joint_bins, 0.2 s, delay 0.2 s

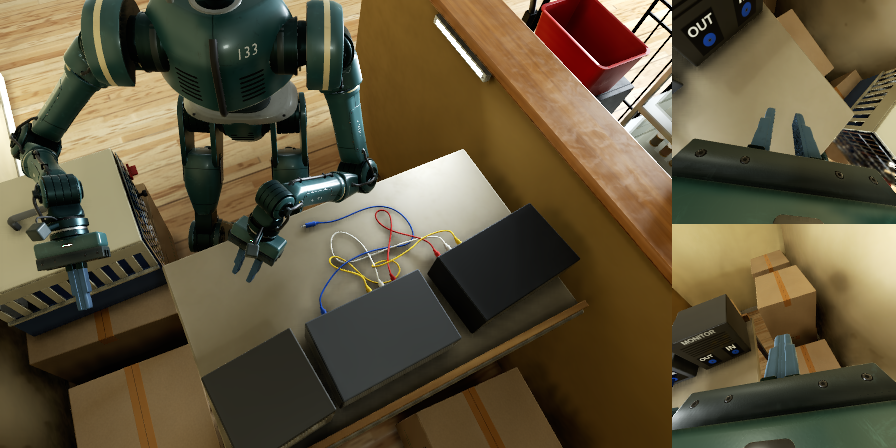R joints 25 43 -20 121 29 -60 26, 557 -229 982, 88 23 -42, 25 -97 0, 0. L joints 25 16 -37 118 29 -93 20, 444 38 847, 39 -36 -85, -52 -85 12, 26. Torso joints 354. Base. Camera 853 164 1834, -47 7 -88, 4 100 6

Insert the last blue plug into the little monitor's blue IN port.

128 128 128 128 128 128 128 0 103 159 148 144 163 146 92 60 128 128 128 128
